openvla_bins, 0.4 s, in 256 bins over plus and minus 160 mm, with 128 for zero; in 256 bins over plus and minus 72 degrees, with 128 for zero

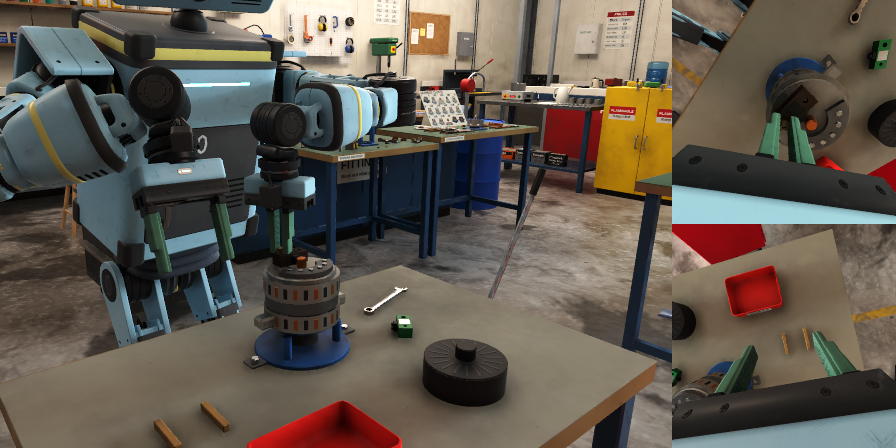R -177 42 719, 23 97 -6, -79 15 -60, 74. L -95 38 980, 0 96 27, 93 10 -34, 12. Base. Camera 485, 1 -96 -27

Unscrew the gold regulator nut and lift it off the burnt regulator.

128 128 128 128 128 128 172 128 128 128 129 57 108 0 128 128 128
